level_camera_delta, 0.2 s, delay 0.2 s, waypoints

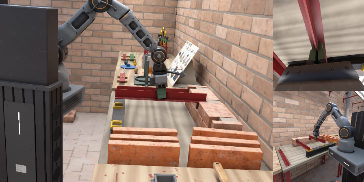R 138 402 1417, 14 99 0, 3 0 -100, 3. Base. Camera 1298, 2 26 96, 100 -6 0

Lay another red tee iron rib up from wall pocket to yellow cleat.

R502544500500501500497 B500500500
